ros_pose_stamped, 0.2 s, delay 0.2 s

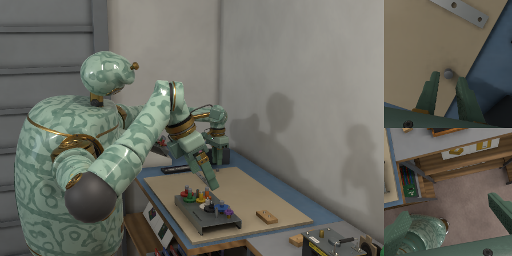R 399 -293 316, 39 14 -91, 34 -94 0, 110. L 490 593 61, 0 0 -100, -50 86 0, 25. Base. Camera 363 -1293 680, 1 97 -24, 100 -1 0
right_pose: {position: {x: 0.3989, y: -0.2928, z: 0.3158}, orientation: {x: -0.963, y: -0.169, z: -0.207, w: 0.035}}
right_gripper: {position: 0.1100}
left_pose: {position: {x: 0.4903, y: 0.5929, z: 0.0607}, orientation: {x: -0.261, y: 0.965, z: 0.001, w: 0.003}}
left_gripper: {position: 0.0248}
base: {forward: 0.0000, left: 0.0000, turn_left: 0.000}

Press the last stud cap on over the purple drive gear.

right_pose: {position: {x: 0.3990, y: -0.2928, z: 0.3157}, orientation: {x: -0.963, y: -0.169, z: -0.207, w: 0.035}}
left_pose: {position: {x: 0.4943, y: 0.5965, z: 0.0291}, orientation: {x: -0.261, y: 0.965, z: 0.000, w: 0.003}}
